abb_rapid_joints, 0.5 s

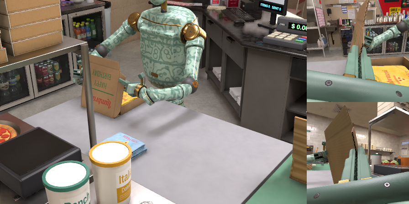R joints 47 38 -60 69 -3 74 7, 566 -152 1043, 33 77 54, 82 -52 24, 2. L joints 42 24 -15 71 155 -98 -66, 547 147 1060, 4 -99 14, -96 -8 -28, 2. Torso joints 342. Base. Camera 1730 1556 1810, -64 -64 -43, -70 71 -1
T_ROB_R: MoveAbsJ [46.7,37.5,-59.5,69.4,-2.7,73.7,7.4], vmax, fine, tool0;
T_ROB_R: g_MoveTo 2.2;
T_ROB_L: MoveAbsJ [41.6,24.2,-14.7,70.6,154.8,-97.7,-66.4], vmax, fine, tool0;
T_ROB_L: g_MoveTo 2.2;
Set_torso [341.6];
Set_base [0.0,0.0,0.0];

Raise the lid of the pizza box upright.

T_ROB_R: MoveAbsJ [51.1,37.6,-61.2,70.6,5.9,57.8,20.5], vmax, fine, tool0;
T_ROB_R: g_MoveTo 1.9;
T_ROB_L: MoveAbsJ [51.3,18.4,-10.9,54.3,150.9,-104.3,-53.2], vmax, fine, tool0;
T_ROB_L: g_MoveTo 1.3;
